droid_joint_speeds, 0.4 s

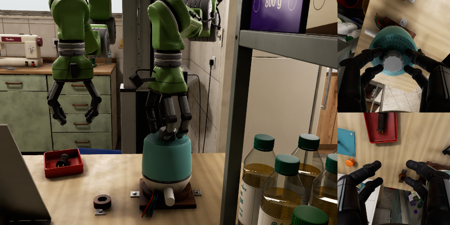R joints 3 -4 71 48 116 153 10, 532 -221 181, 0 0 -100, -23 97 0, 44, tips 19 -30 146, 18 30 146, -18 30 147, -18 -30 146. L joints -21 30 61 3 142 115 -172, 606 -5 168, 0 0 -100, -91 -42 0, 38, tips 18 27 146, 18 -27 146, -18 -28 146, -18 29 146. Torso joints 835. Base. Camera 1284 -78 409, -95 11 -28, 11 99 2

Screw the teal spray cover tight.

[0.00, -0.02, 0.10, -0.09, 0.02, -0.02, 0.01, 0.65, 0.000, 0.000, 0.000, 0.000, 0.000, 0.000, 0.000, 0.000, 0.000, 0.000, 0.000, 0.000, 0.00, -0.05, -0.21, 0.45, -0.18, 0.30, 1.46, 0.70, 0.000, 0.000, 0.000, 0.000, 0.000, 0.000, 0.000, 0.004, 0.003, 0.000, -0.007, 0.003, -0.013, 0.000, 0.000, 0.000]
